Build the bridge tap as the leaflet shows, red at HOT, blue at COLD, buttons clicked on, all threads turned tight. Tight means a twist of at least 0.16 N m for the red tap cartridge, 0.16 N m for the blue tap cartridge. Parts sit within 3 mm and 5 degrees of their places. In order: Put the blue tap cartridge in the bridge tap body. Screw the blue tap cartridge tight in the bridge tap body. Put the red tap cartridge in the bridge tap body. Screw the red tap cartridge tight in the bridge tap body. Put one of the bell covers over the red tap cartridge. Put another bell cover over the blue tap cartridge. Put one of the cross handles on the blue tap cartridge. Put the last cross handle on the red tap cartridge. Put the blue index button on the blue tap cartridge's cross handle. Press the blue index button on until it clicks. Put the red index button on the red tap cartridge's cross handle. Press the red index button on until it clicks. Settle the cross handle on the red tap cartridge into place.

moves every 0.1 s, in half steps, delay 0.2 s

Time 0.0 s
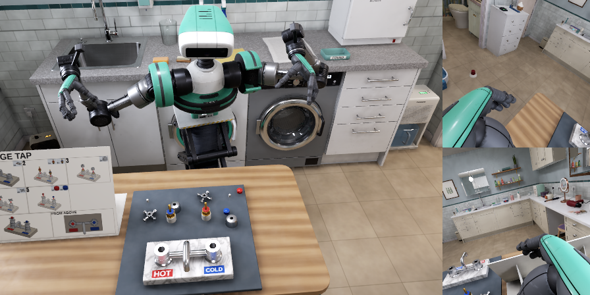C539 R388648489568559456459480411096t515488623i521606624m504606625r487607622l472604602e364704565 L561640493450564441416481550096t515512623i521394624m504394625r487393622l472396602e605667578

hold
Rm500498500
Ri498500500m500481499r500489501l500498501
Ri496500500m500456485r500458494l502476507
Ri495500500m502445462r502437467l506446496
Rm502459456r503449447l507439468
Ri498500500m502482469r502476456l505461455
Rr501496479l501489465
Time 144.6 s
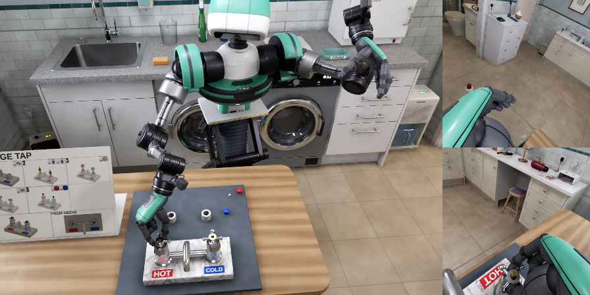C539 R456698391520591465412501452006t511530623i522558626m507545562r490543556l478542551e438687493 L598612456450563441416481551096t515512623i521394624m504394625r487393622l472396602e631648534

R500500500500508502500
hold
hold
R500500500500498500500t506516495i497482492
R500498500500496500500t502505499i499494498
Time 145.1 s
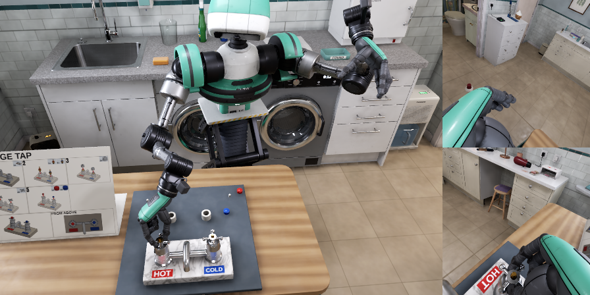C539 R456698391516592463408500461006t510530623i522558626m507545562r490543556l478542551e441687492 L598612456450563441416481551096t515512623i521394624m504394625r487393622l472396602e631648534

R500498500500496500500t500499500i501500500
R500494500i504500500
R500482500t499499500i501501500
R500466502500496500500t500498500i501502500
R509452511502482502500t501495500i499508500m500499503r500499502l500499501
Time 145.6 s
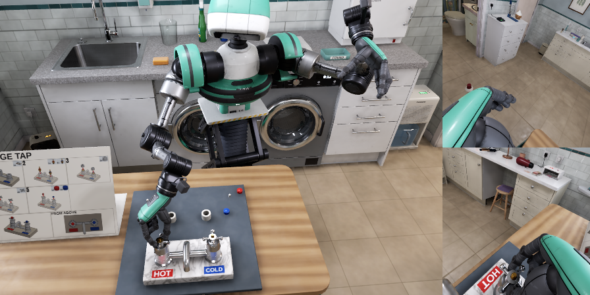C539 R456697391517592464409500459010t510528624i522560626m507545562r490543556l478542551e441687491 L598612456450563441416481551096t515512623i521394624m504394625r487393622l472396602e631648534

R521450521507466505500t503490501i497513500m500499506r500500504l501497503
R539474537509452509500t504488501i496515500r500499504l501498505e469496512
R553506552510442513500t503492500i495511499m499500506r500498506
R562528558512436513500i496505499m499500506r500498505l500500502
R564530560512434513500r500499504l500500502
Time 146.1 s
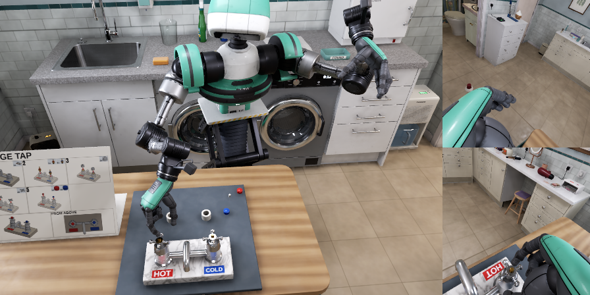C539 R464689398521595475427498432029t514516624i518576626m507544569r490541561l479539555e435685493 L598612456450563441416481551096t515512623i521394624m504394625r487393622l472396602e631648534

R564532560510434513500t501500500m500499503
R567536562508434513500r500500502l501500502
R567540562506434513500i499500500
R567544564504434516500l501500502
R567548564502434516500
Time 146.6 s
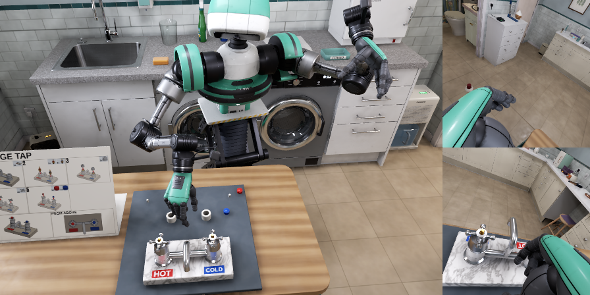C539 R481699415517598494478498402030t515515624i516577625m506543574r490540566l479539558e429689501 L598612456450563441416481551096t515512623i521394624m504394625r487393622l472396602e631648534

R569548564500434516500l500500501
R571548567500438514500e488502516
R572546571500442514500
R565534564499456510500
R553522552499474506500
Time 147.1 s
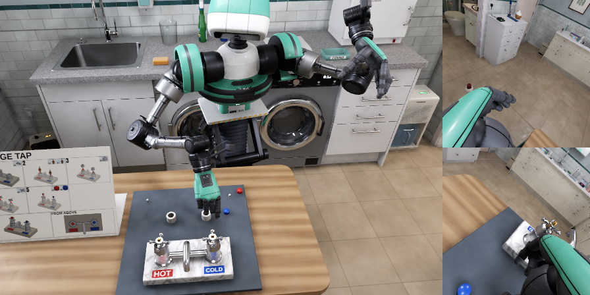C539 R499711433503600500535499406030t515515624i515578625m506543574r490540566l479539559e425690506 L598612456450563441416481551096t515512623i521394624m504394625r487393622l472396602e631648534

R532510530500488502500
hold
hold
R498498500
R498502500t500503500i500498500
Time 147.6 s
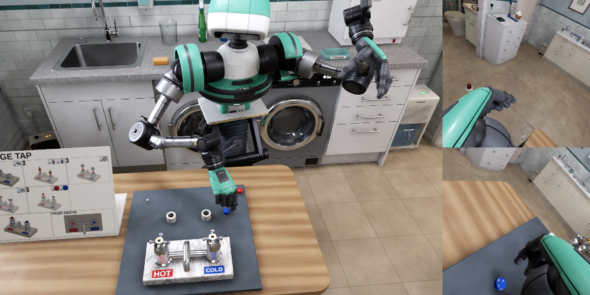C539 R506714440500600500547500412030t515515624i515578625m506543574r490540566l479539559e427692506 L598612456450563441416481551096t515512623i521394624m504394625r487393622l472396602e631648534

R498516500t500505500i500496500
R496534501500500498500i500496500
R496542503t500504500i500495500
R498542500t500504500i500496500
R498532500i500496500
